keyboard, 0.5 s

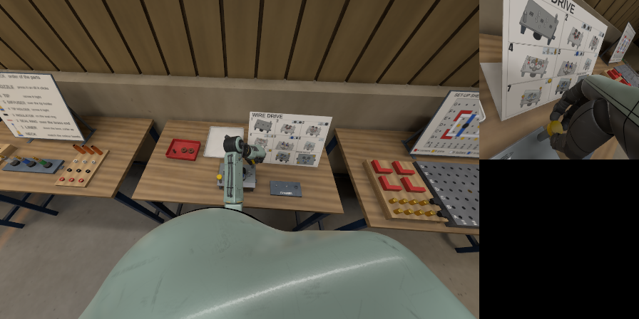R 77 745 491, 0 100 0, 89 0 45, 15, tips 14 38 147, 32 74 149, 6 71 149, -14 52 67. Base. Head -26 56. Camera 889, 0 83 56, 100 0 0

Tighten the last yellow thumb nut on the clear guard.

> e2 x15 thumb 2 -1 0 index 0 -1 -1 middle 1 2 0
